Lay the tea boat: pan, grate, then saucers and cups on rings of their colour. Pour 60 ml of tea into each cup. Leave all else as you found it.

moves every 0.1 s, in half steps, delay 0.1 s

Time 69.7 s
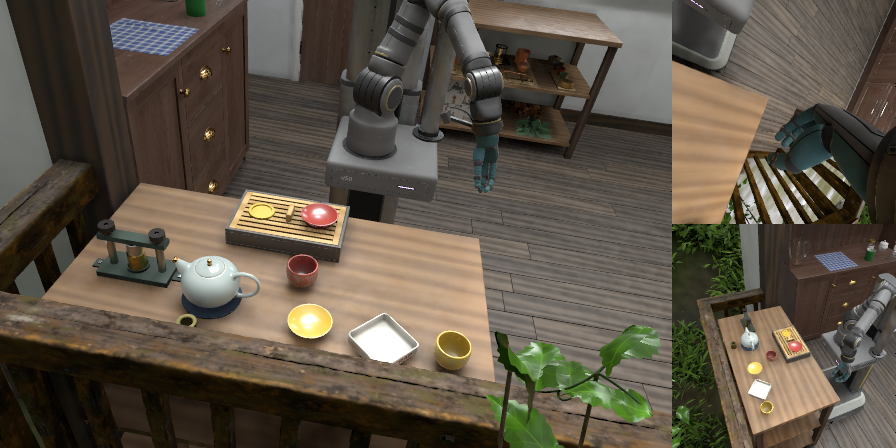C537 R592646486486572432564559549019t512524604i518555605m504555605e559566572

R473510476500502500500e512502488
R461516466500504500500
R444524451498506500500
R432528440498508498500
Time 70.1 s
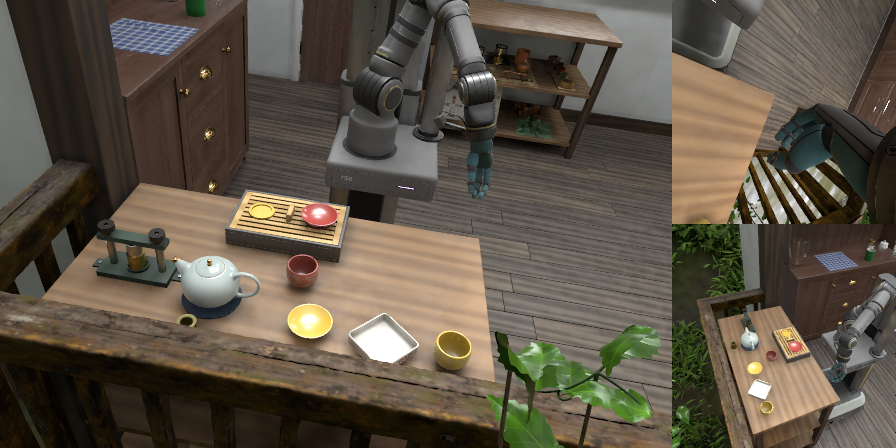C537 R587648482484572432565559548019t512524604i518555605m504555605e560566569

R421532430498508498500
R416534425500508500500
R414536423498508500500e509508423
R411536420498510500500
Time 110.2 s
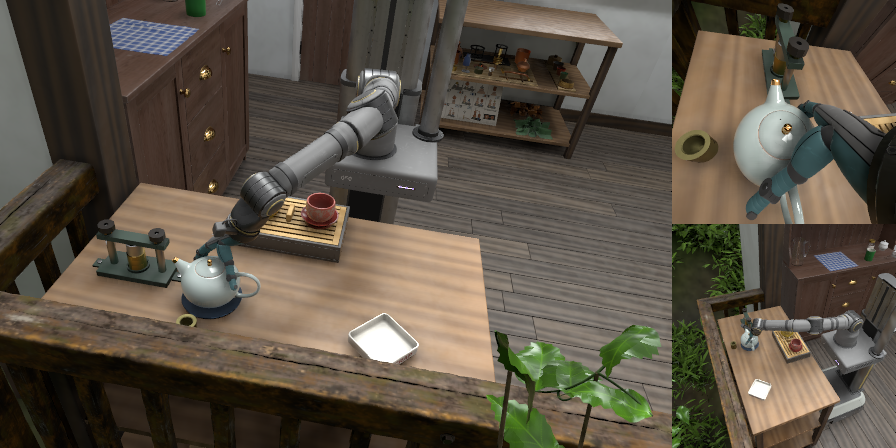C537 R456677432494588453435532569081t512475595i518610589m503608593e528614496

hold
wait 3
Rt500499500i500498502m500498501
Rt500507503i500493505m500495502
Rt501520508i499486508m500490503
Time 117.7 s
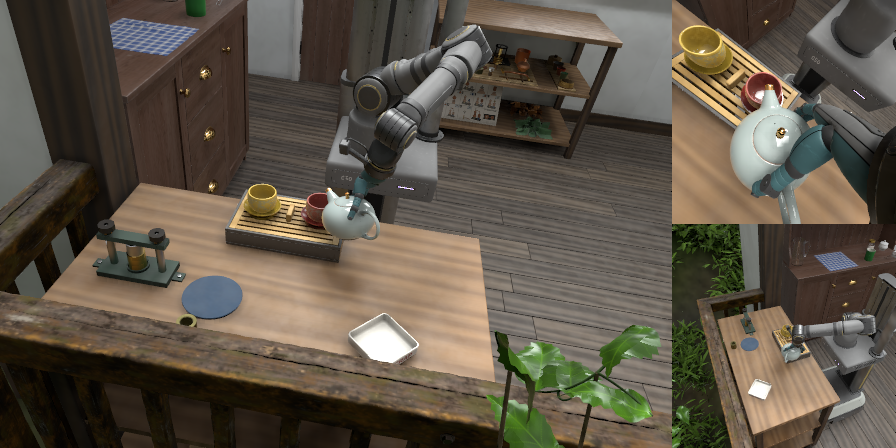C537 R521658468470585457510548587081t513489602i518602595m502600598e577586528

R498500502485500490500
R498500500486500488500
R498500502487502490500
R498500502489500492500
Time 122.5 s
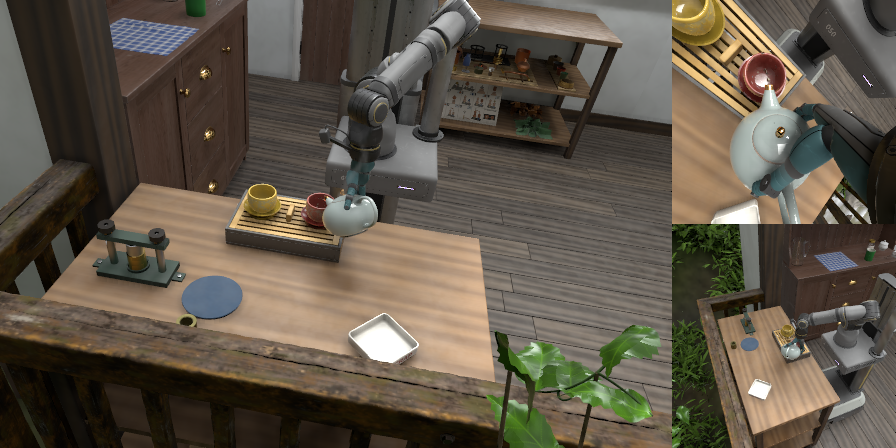C537 R521656468487574434523567570081t513489602i519602596m502600598e570575537

hold
hold
hold
hold
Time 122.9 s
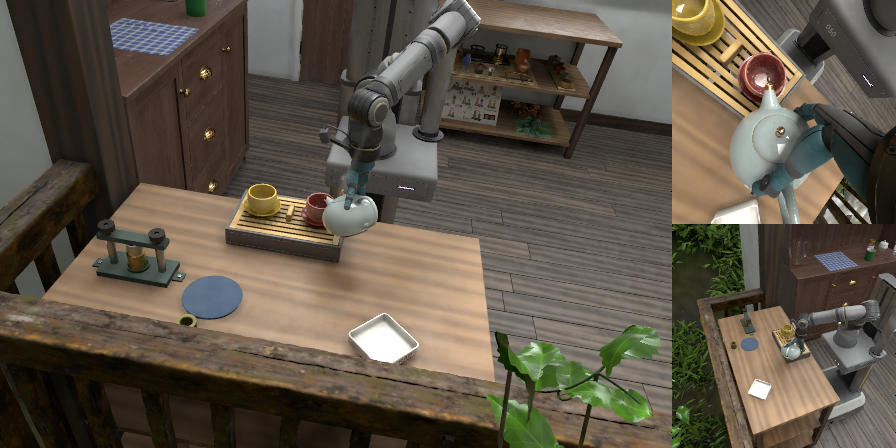C537 R521656468487574434523567570081t513489602i519602596m502600598e570575537

hold
hold
hold
hold
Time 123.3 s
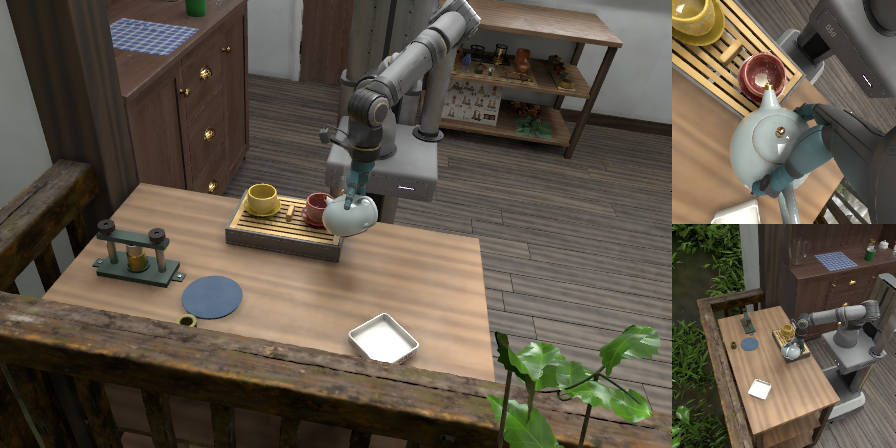C537 R521656468487574434523567570081t513489602i519602596m502600598e570575537

hold
hold
hold
hold
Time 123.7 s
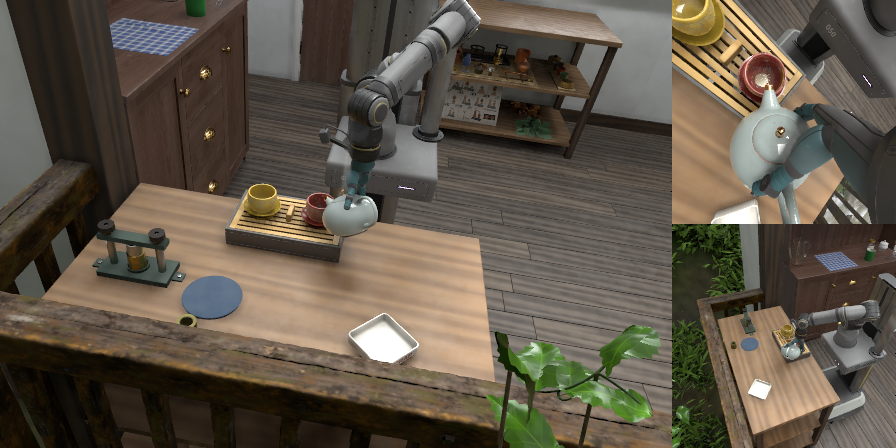C537 R521656468487574434523567570081t513489602i519602596m502600598e570575537

hold
hold
hold
hold
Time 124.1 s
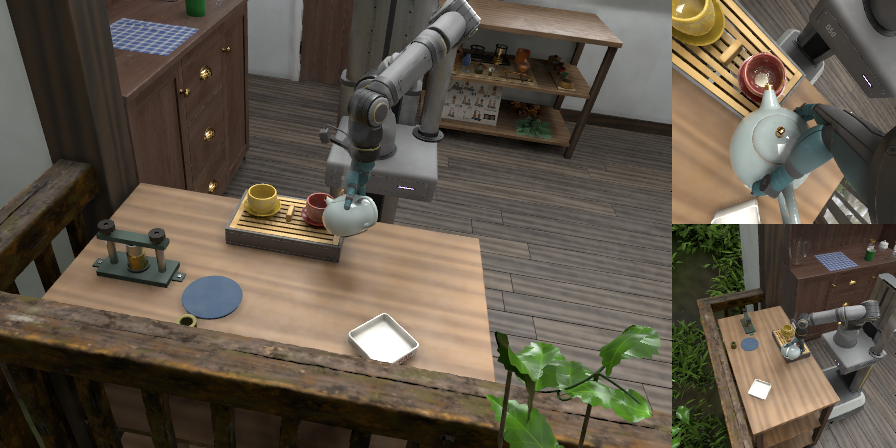C537 R521656468487574434523567570081t513489602i519602596m502600598e570575537

hold
hold
hold
hold
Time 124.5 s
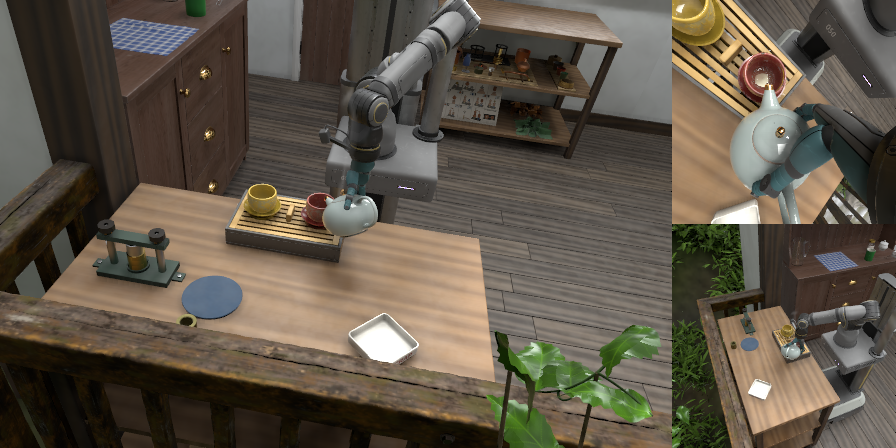C537 R521656468487574434523567570081t513489602i519602596m502600598e570575537

hold
hold
hold
hold
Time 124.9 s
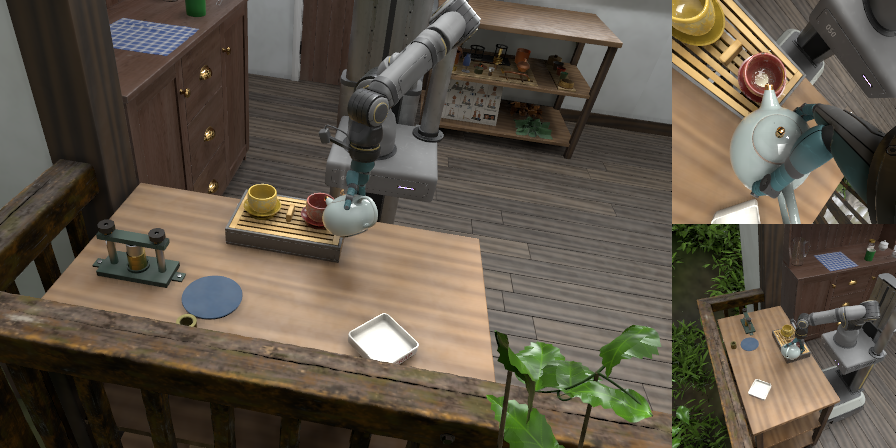C537 R521656468487574434523567570081t513489602i519602596m502600598e570575537

hold
hold
hold
Rt501532503i498478507m501485503
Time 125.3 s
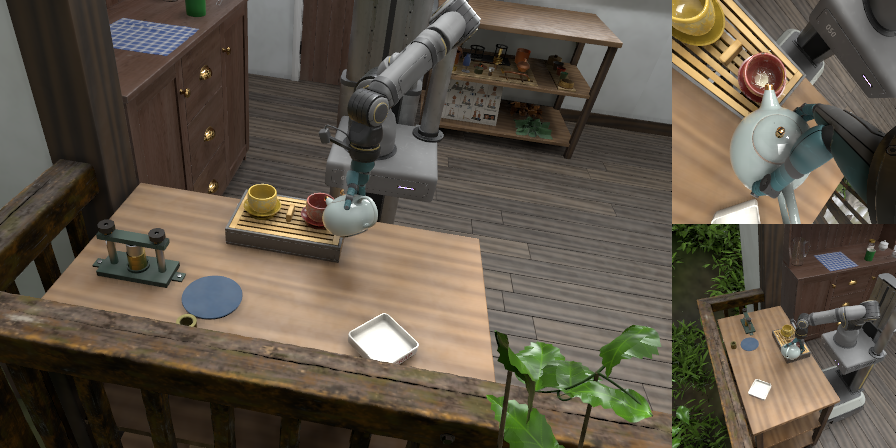C537 R521656468487574434523567570081t513489602i519602596m502600598e570575537

hold
hold
hold
hold
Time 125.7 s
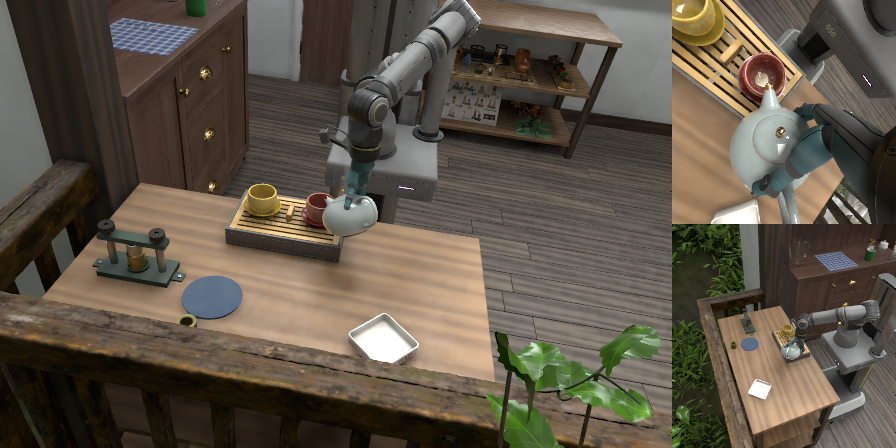C537 R521656468487574434523567570081t513489602i518602596m502600598e570575537

hold
hold
hold
hold
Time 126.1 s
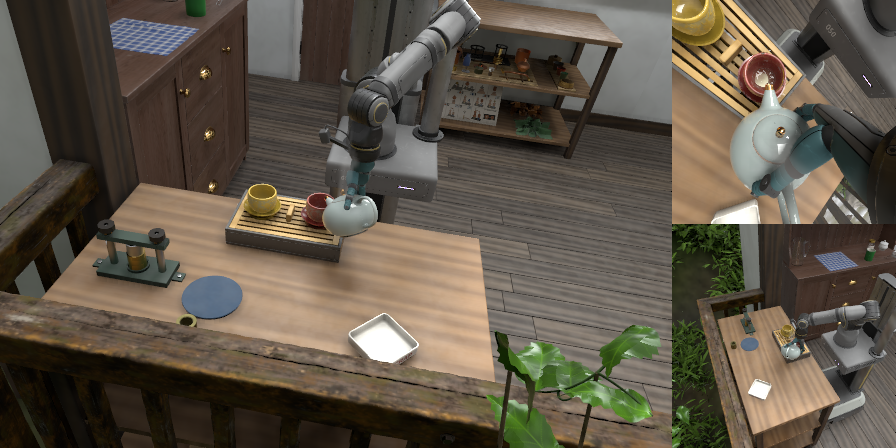C537 R521656468487574434523567570081t513489602i518602596m502600598e570575537

hold
hold
hold
hold
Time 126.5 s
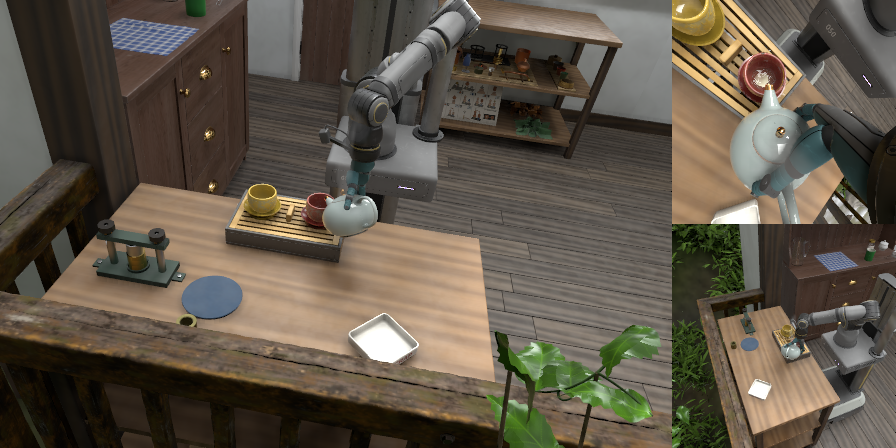C537 R521656468487574434523567570081t513489602i518602596m502600598e570575537

hold
hold
hold
hold
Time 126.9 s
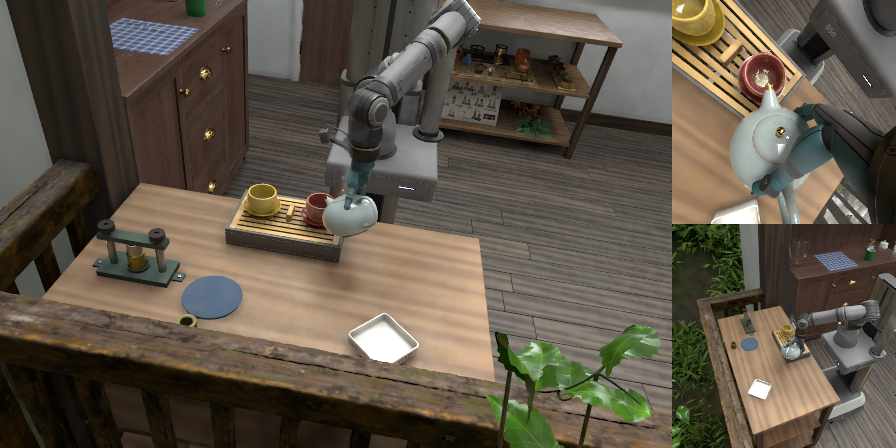C537 R521656468487574434523567570081t513489602i518602596m502600598e570575537

hold
hold
hold
hold
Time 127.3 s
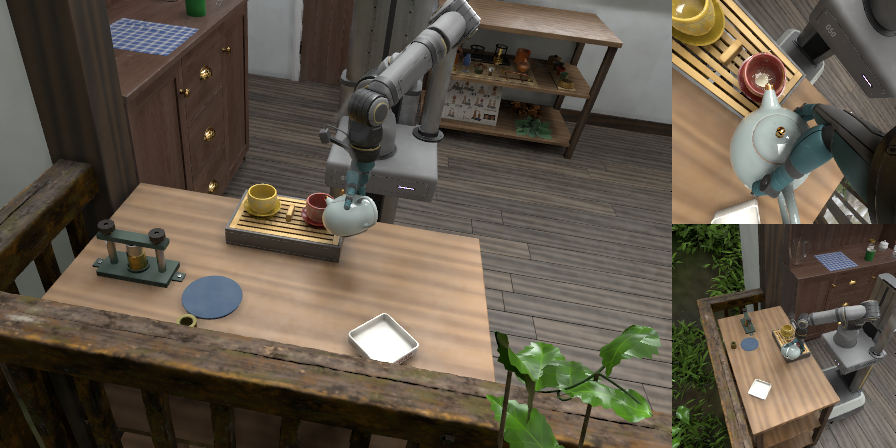C537 R521656468487574434523567570081t513489602i518602596m502600598e570575537

hold
hold
hold
hold
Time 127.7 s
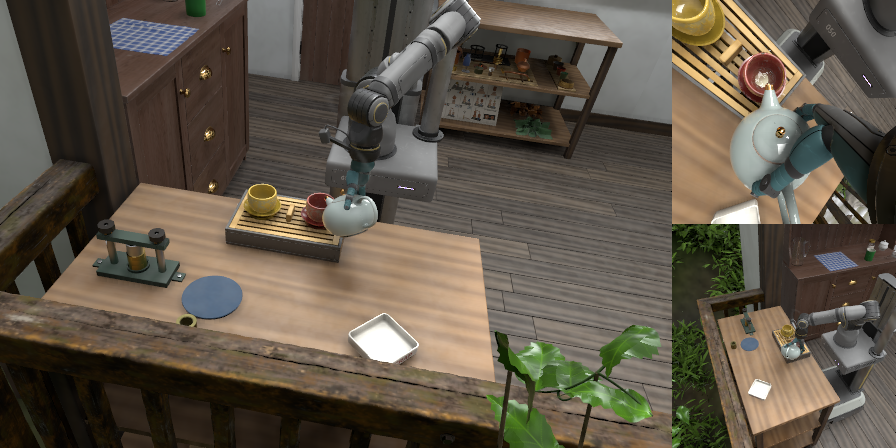C537 R521656468487574434523567570081t513489602i518602596m502600598e570575537

R498496502498500498500
hold
hold
R500496502498500500500
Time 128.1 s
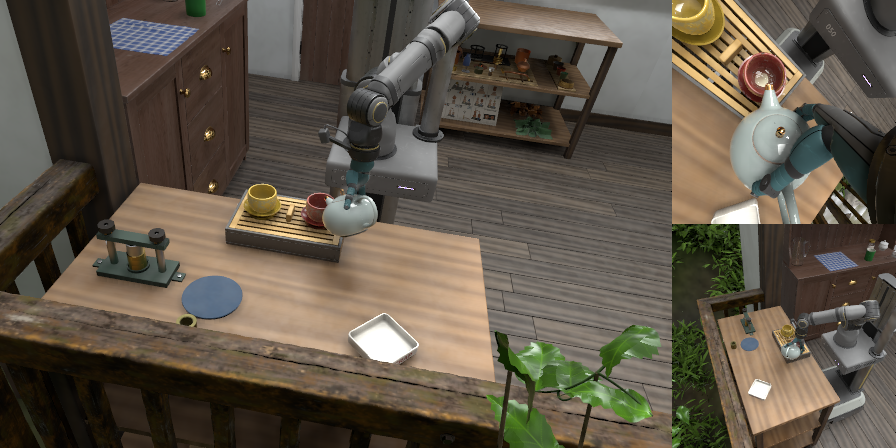C537 R521655469488573433523568570081t513489602i518602596m502600598e569574537

R500494502
R498494502498500498500
R498496500498500498500
R498496500
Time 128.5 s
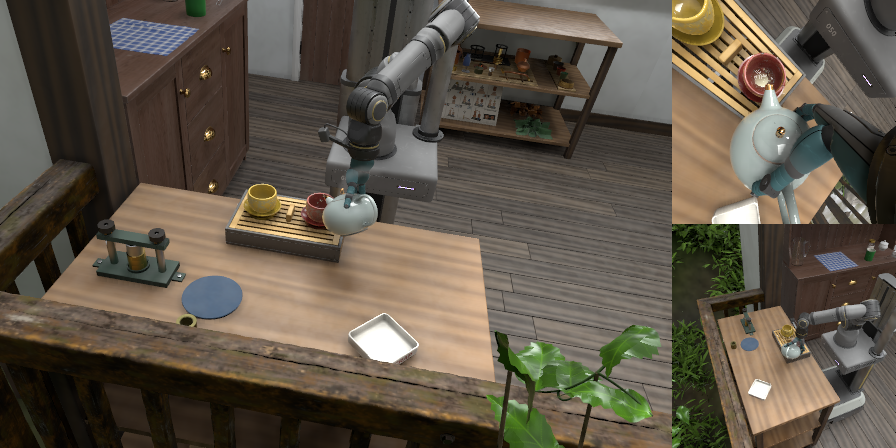C537 R521655469488573432524568569081t513489602i518602596m502600598e569574538

R498496500498500500500
R498496502498500500500
R498496502498500498500
R500496502498500498500
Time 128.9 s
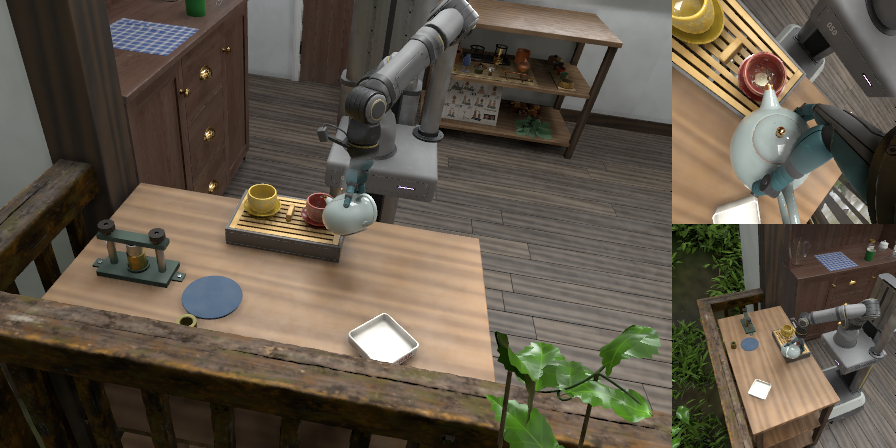C537 R520655469489572432524569568081t513489602i518602596m502600598e569574538

hold
R498496502498500500500
hold
hold
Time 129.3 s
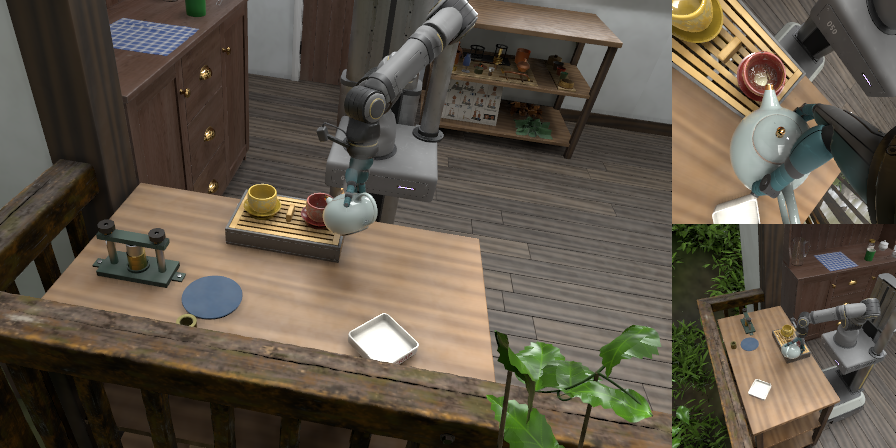C537 R521655469489571431525569568081t513489602i518602596m502600598e568573538

hold
Ri499479507m501485504
hold
hold
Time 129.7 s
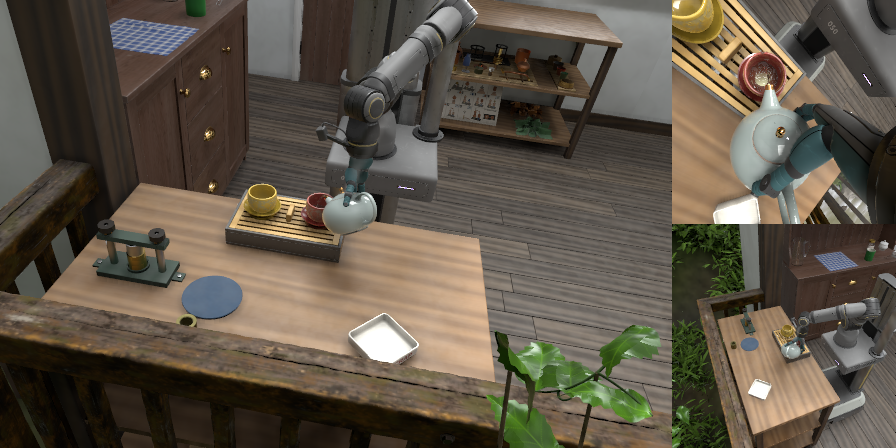C537 R520655469489571431525569567081t513489602i518602595m502600598e568573538

hold
hold
hold
hold
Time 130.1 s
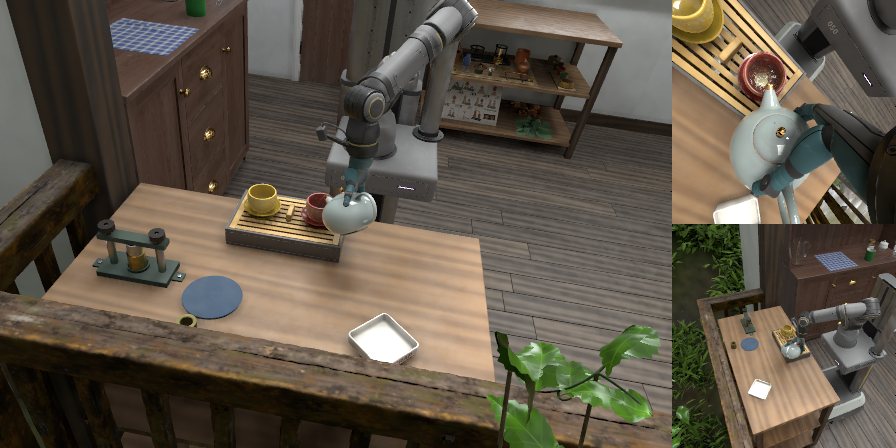C537 R520655469489571431525569567081t513489602i519602596m503601599e568573538

hold
hold
hold
hold
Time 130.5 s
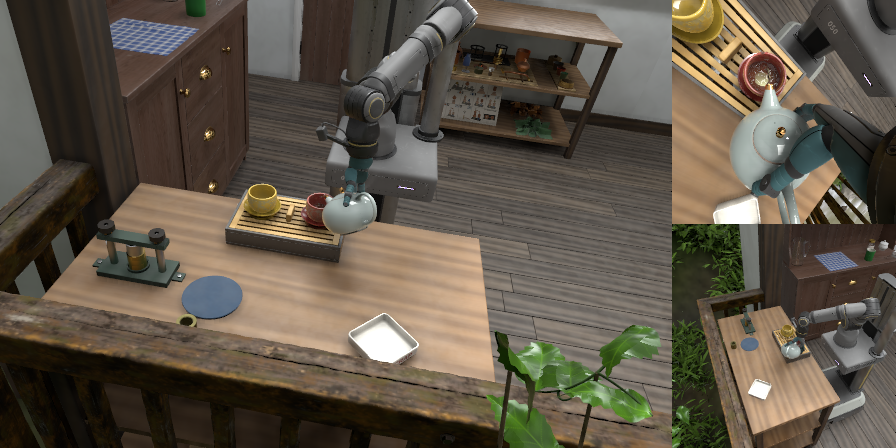C537 R520655469489571431525569567081t513489602i519602596m503601599e568573538

hold
hold
hold
hold
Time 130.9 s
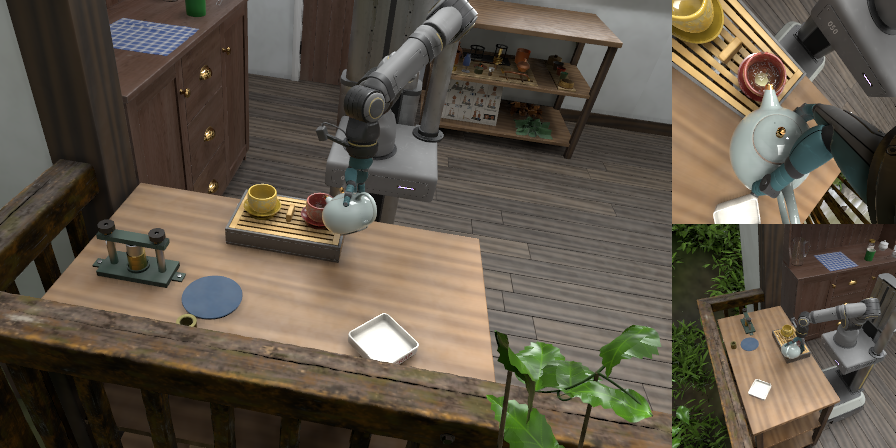C537 R520655469489571431525569567081t513489602i519602596m503601599e568573538

hold
hold
hold
hold
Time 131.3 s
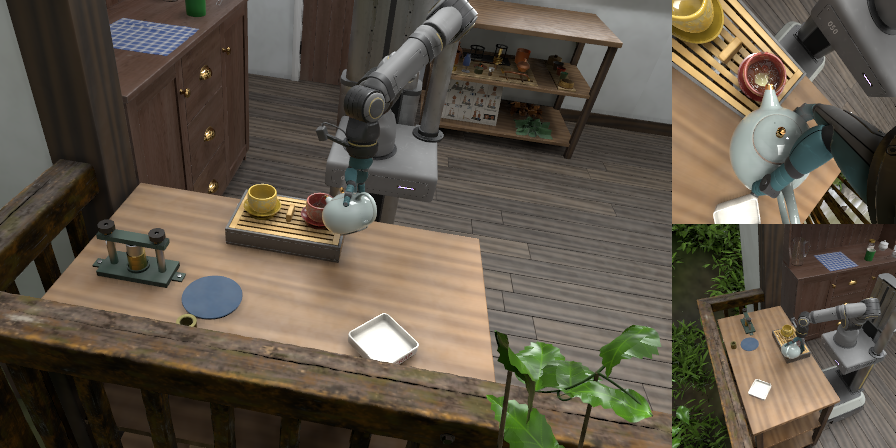C537 R520655469489571431525569567081t513489602i519602596m503601599e568573538

hold
hold
hold
hold
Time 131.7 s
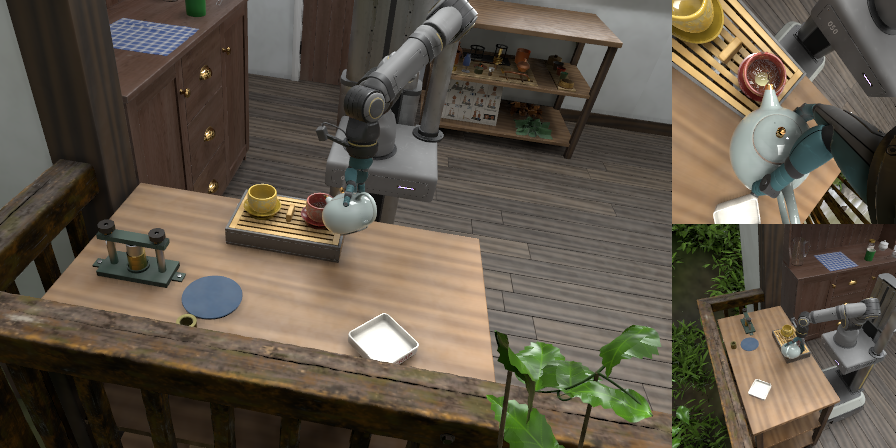C537 R520654469489571431525569567081t513489602i519602596m503601599e568573538

hold
hold
hold
hold
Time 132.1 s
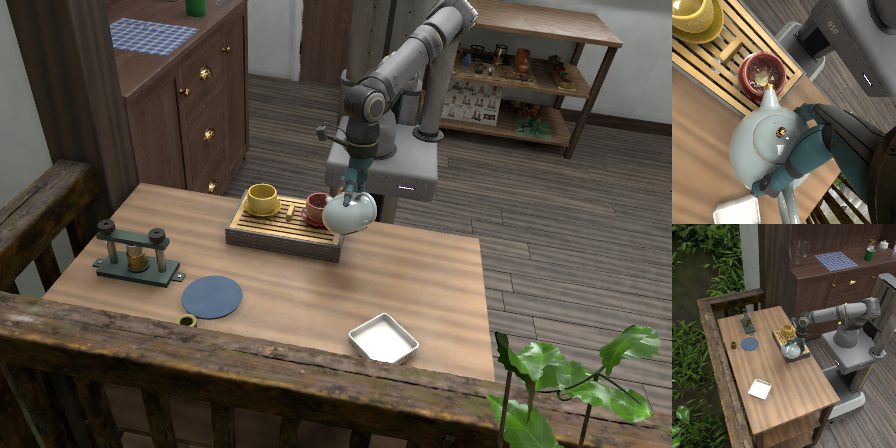C537 R520654469489571431525569567081t513489602i519602596m503601599e568573538

hold
hold
hold
hold
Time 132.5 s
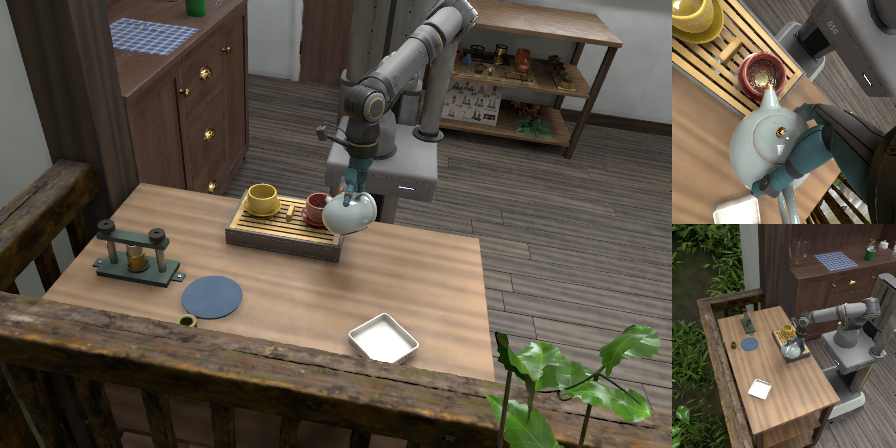C537 R520654469489571431525569567081t513489602i519602596m503601599e568573538

hold
hold
hold
hold
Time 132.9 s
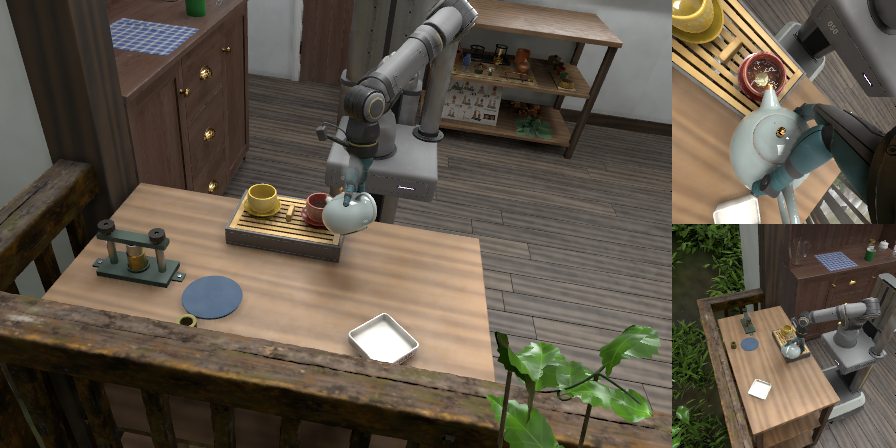C537 R520654469489571431525569567081t513489602i519602596m503601599e568573538

hold
R500496500498500498500
hold
R498496502
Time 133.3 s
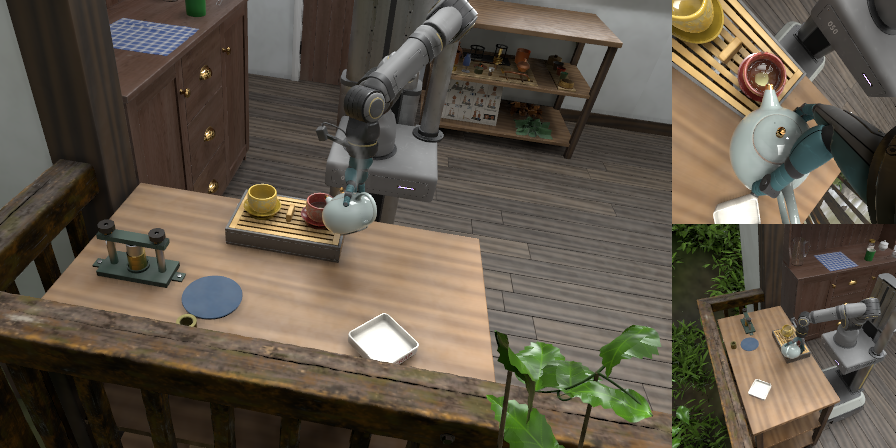C537 R520654469490571430525570567081t513489602i519602596m503601599e568573539

R498496502498500500500
hold
R498496500498500498500
R498496500498500498500
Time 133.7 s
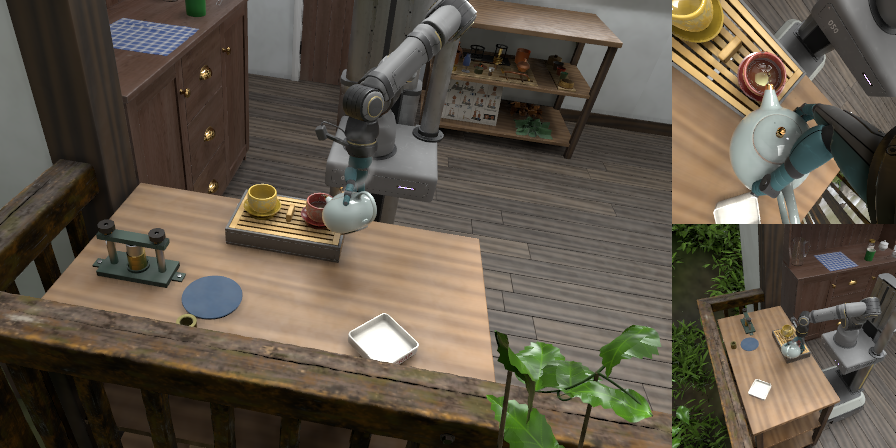C537 R520654469490570430526570566081t513489602i519602596m503601599e568572539

hold
R498496502498500500500
hold
R498496502498500498500
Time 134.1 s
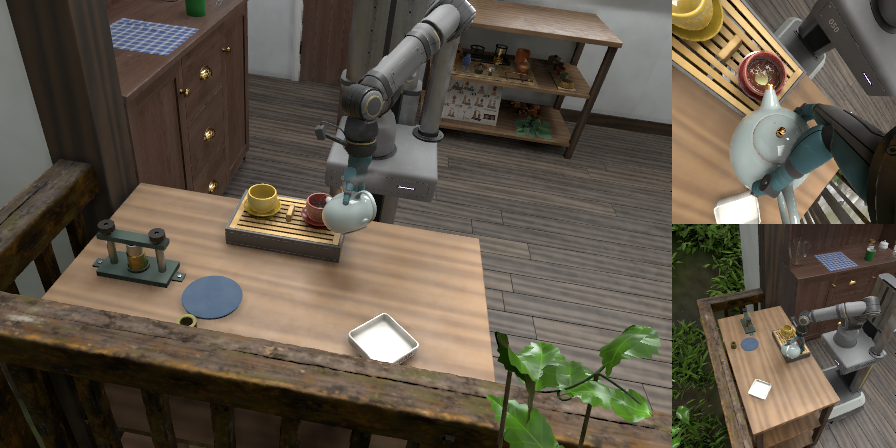C537 R520654469491570429526571566081t513489602i519602596m503601599e567572539

R500496502498500498500
hold
R498496502498500500500
hold
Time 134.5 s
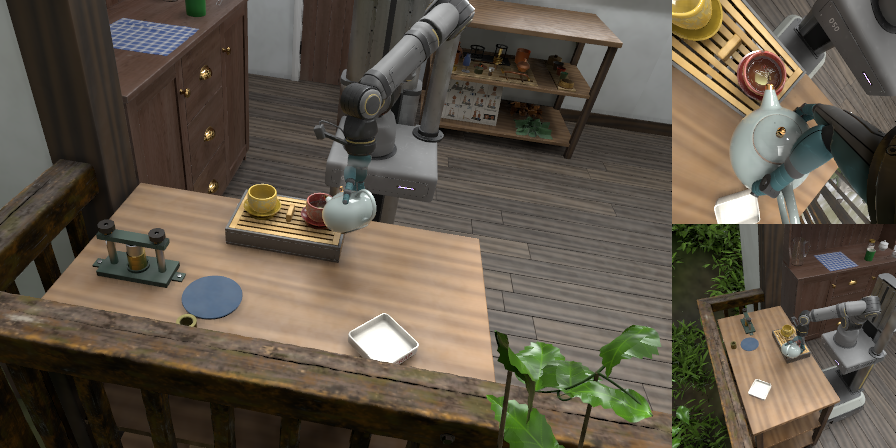C537 R520654469491569428527571565081t513489602i519602596m503600599e567572540

R498496502498500498500
hold
hold
hold
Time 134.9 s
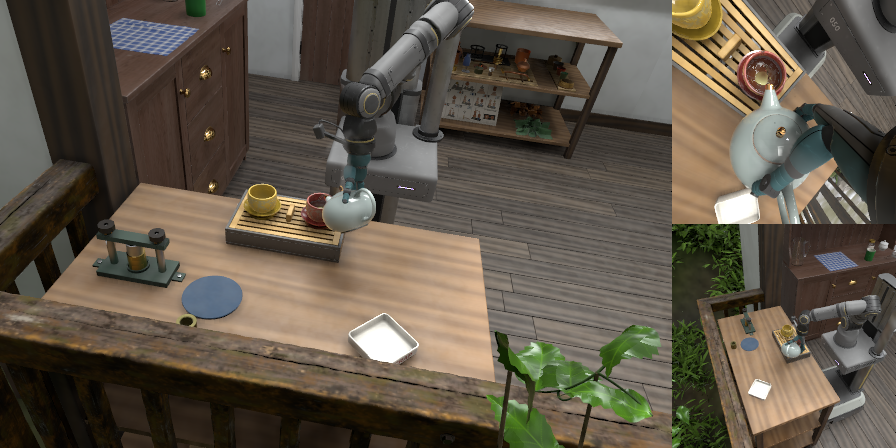C537 R520653469492568427528571564081t513489602i519602596m503600599e566571540

hold
hold
hold
hold
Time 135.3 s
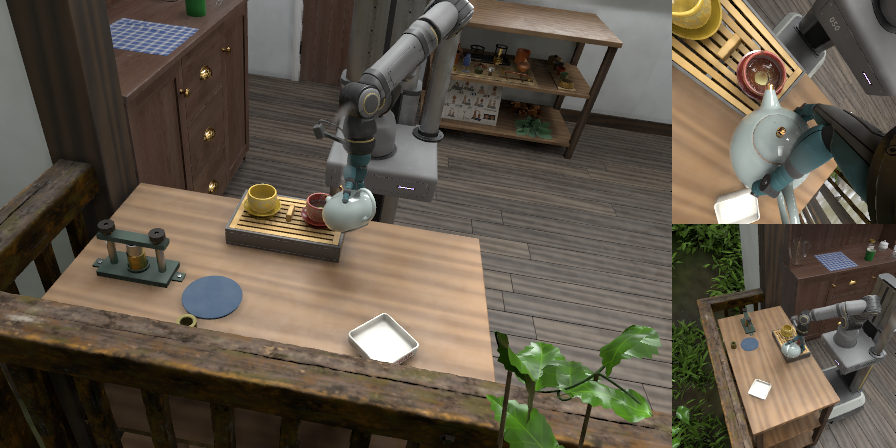C537 R520653469492568427528571564081t513489602i519602596m503600599e566571540

hold
hold
hold
hold
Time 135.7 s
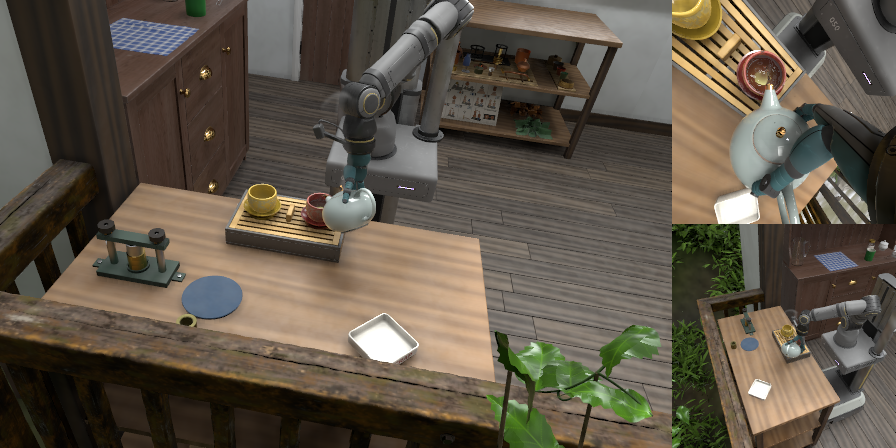C537 R520653469492568427528571564081t513489602i519602596m503600599e566571540

hold
hold
hold
hold
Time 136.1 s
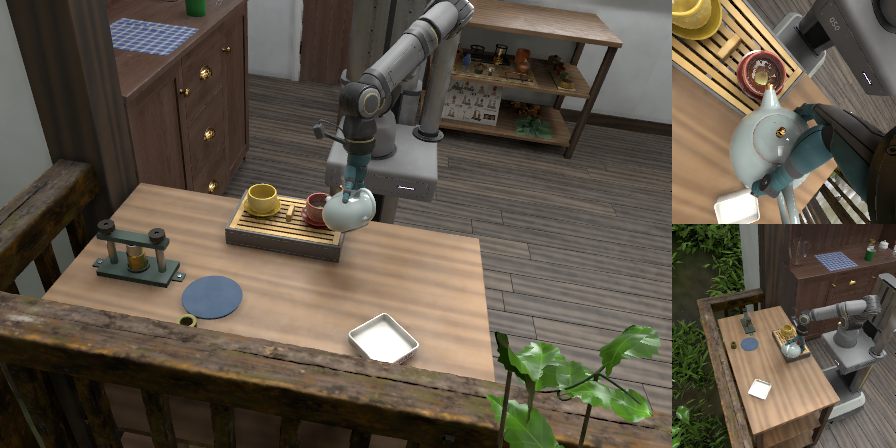C537 R520653469492568427528571564081t513489602i519602596m503600599e566571540

hold
hold
hold
hold
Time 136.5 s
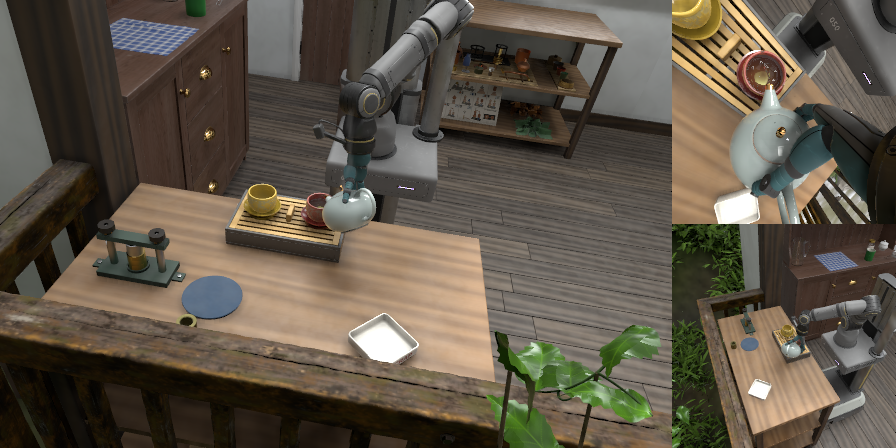C537 R520653469492568427528571564081t513489602i519602596m503600599e566571540

hold
hold
hold
hold
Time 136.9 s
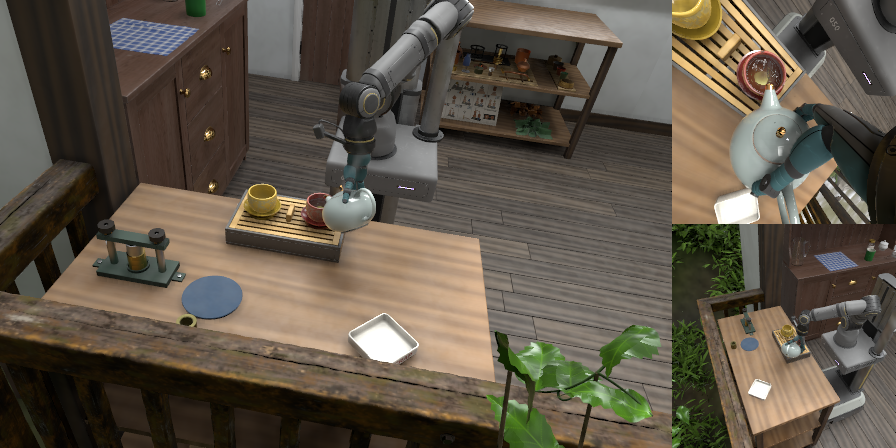C537 R520653469492568427528571564081t513489602i519602596m503600599e566571540

hold
hold
hold
hold
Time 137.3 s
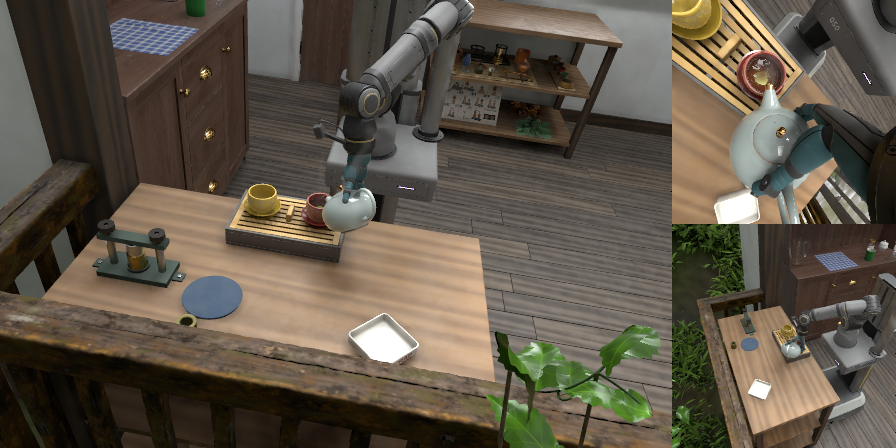C537 R520653469492568427528571564081t513489602i519602596m503600599e566571540

hold
hold
hold
hold
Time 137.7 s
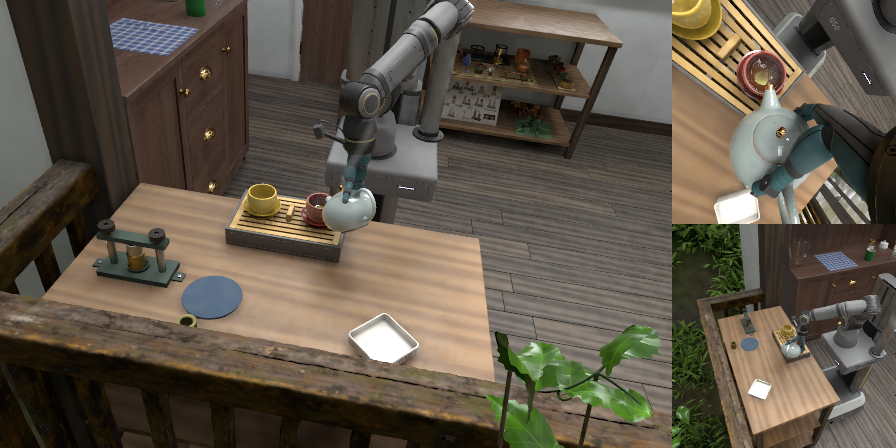C537 R520653469492568427528571564081t513489602i519602596m503600599e566571540

hold
Rt500533503m501486503
hold
hold
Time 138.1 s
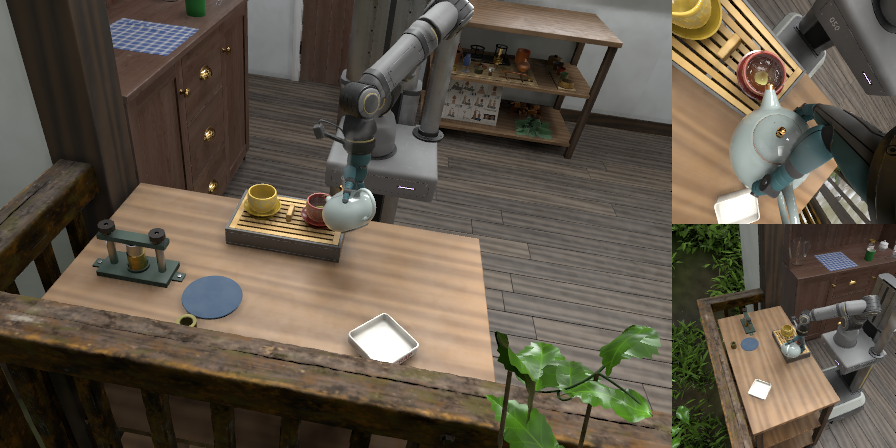C537 R520653469492568427528571564081t513489602i519602596m503601599e566571540

hold
hold
hold
hold
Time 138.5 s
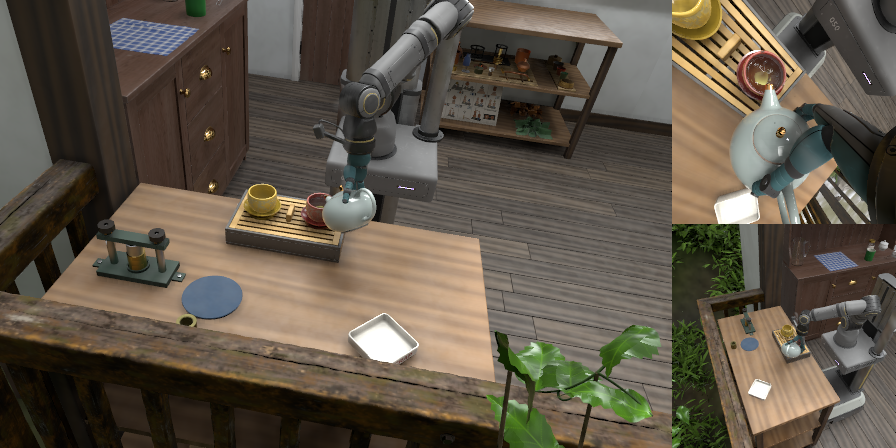C537 R520653469492568427528571564081t513489602i519602596m503601599e566571540

hold
hold
hold
hold
